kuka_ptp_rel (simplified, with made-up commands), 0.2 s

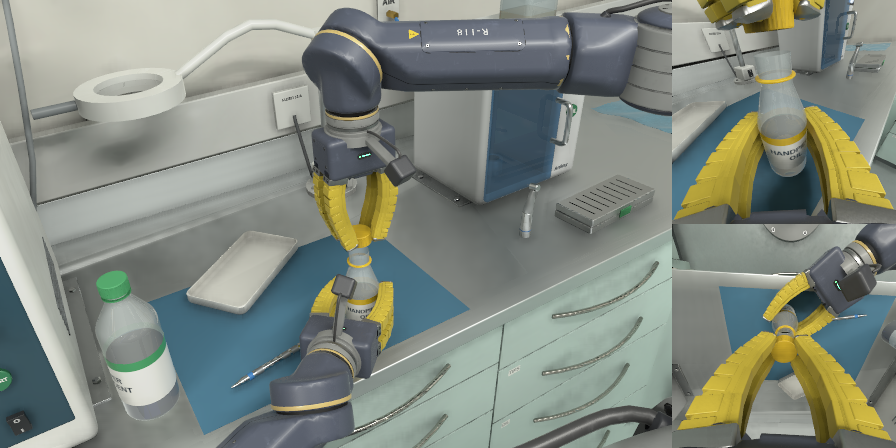R joints 91 -2 -88 72 -126 113 -154, 606 129 161, 0 0 -100, -20 98 0, 20. L joints 26 43 -53 117 -11 -33 -107, 618 122 52, 85 -51 -12, -52 -86 0, 45. Camera -9 295 581, 83 -18 -53, -26 -96 -7

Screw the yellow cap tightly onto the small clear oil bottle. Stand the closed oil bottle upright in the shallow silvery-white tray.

R: PTP_REL {A1 -0.61, A2 0.01, A3 -0.25, A4 0.25, A5 -0.20, A6 -0.59, A7 0.52}
R: GRIP(1.2)
L: GRIP(35.2)
